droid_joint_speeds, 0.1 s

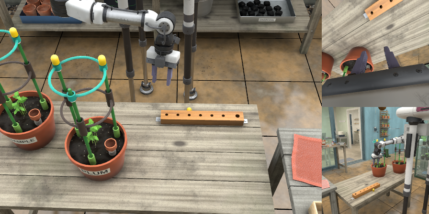R joints 44 91 -97 136 71 -87 100, 600 125 277, 26 -4 -97, 12 99 0, 44. Torso joints 665. Base. Camera 1510 331 1218, -63 -15 -76, -20 98 -3

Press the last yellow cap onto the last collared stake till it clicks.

[-0.34, -0.29, -0.60, 0.03, -0.63, 0.09, 0.24, 0.60, 0.021, 0.000, 0.000, 0.00]
